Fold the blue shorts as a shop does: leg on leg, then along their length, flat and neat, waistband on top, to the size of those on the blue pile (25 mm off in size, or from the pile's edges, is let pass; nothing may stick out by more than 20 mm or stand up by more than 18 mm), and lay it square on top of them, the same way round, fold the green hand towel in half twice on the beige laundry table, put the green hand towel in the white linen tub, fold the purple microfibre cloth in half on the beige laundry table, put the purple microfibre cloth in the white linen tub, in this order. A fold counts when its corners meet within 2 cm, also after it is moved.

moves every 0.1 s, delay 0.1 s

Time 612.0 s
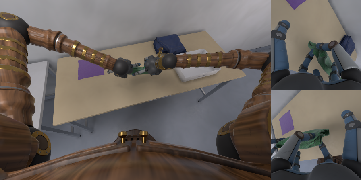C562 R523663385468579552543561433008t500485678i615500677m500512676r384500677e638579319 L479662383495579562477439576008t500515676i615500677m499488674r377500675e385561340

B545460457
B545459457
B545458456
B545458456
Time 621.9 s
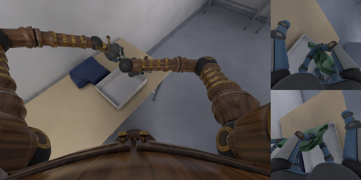C562 R503670388521580557476561424007t500485678i615500677m504512676r384500677e592611340 L474670420547579539549440563002t500512675i615500677m500490673r377500675e372562333

R499509498 L499509498499500501500
R499508499 L500509499
R499509498 L500509499500500501500
R499511498 L499509499500500501500
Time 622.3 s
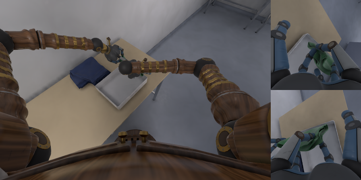C562 R502674388521579557476561424007t500485678i615500677m504512676r384500677e591612339 L473674420546580538550441564002t500512675i615500677m500490673r377500675e373564334

R499511498500500500500 L499510499499500501500
R499511498 L500512499499500501500
R499512498 L500512498499501502500
R500513498500500500500 L499512499
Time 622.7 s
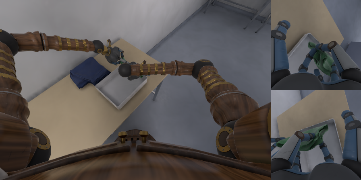C562 R501680387521579557477561424007t500485678i615500677m504512676r384500677e590615339 L473680420545581537551443564002t500512675i615500677m500490673r377500675e374567335

R500513499 L500511499500500501500
R500513499 L501512498499500501500e508508505
R500514498500500500500 L501513499499500502500e510508506
R501514498 L501514499e509510505
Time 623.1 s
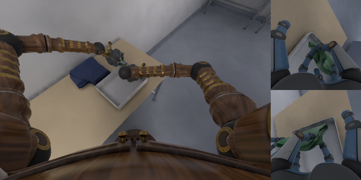C562 R501686387521580557477561424007t500485678i615500677m504512676r384500677e589617338 L472685421544583535552444565002t500512675i615500677m500490673r377500675e376569336

R501514499500500500500 L501514498500500501500e507516503
R500513498 L500513498499500501500e504519500
R499512497 L500513498499500501500
R498511495500500500500 L500512498500500502500
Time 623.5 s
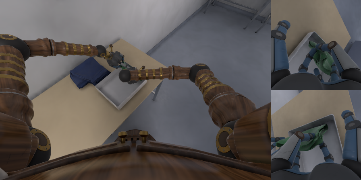C562 R501693387522580557477561424007t500485678i615500677m504512676r384500677e588620336 L472692420543584534553446565002t500512675i615500677m500490673r377500675e377575336

R496510493 L499511496499500502500
R494510491 L497509493
R493510490500500499500 L495508491500500501500
R493509490 L493508490500501502500
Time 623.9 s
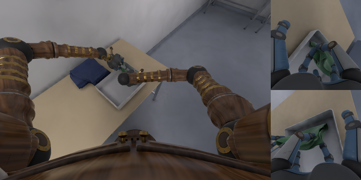C562 R498698384522580557477560424007t500485678i615500677m504512676r384500677e585622335 L470698419541585533555448566002t500512675i615500677m500490673r377500675e378578336

R494509491 L493508490
R495510492 L494508490499500501500
R496510493 L495508491498500501500
R496509493 L496508492m500505498
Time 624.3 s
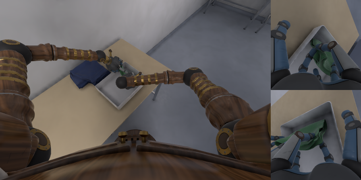C562 R496702381523579557478561424007t500485678i615500677m504512676r384500677e582625334 L467702415540586532556450566002t500512675i615500677m500490673r377500675e377580335

R496509493 L496507492499500501500
R496509494 L496507492499500502500
R497509494 L497507493
R498508495 L497508494
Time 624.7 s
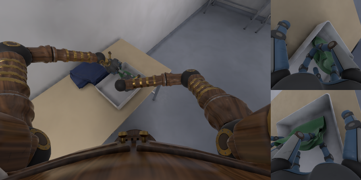C562 R493707378522579556478561424007t500485678i615500677m504512676r384500677e579628333 L465705412538587531557452566002t500512675i615500677m500490674r377500675e376581334

R498507495 L497507495500500501500
R498507495499500500500 L498506495t500496498
R498507496 L499506495499500501500
R499507497500500500500 L498506495
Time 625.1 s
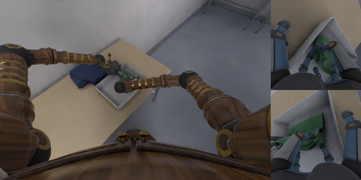C562 R492711377523580556478560423007t500485678i615500677m504512676r384500677e577629332 L463709411537588530558453567002t500512675i615500677m500490674r377500675e375583333

R499506497 L499505496
R499505496 L500504497500501501500
R499503497500500500500 L500502497
hold
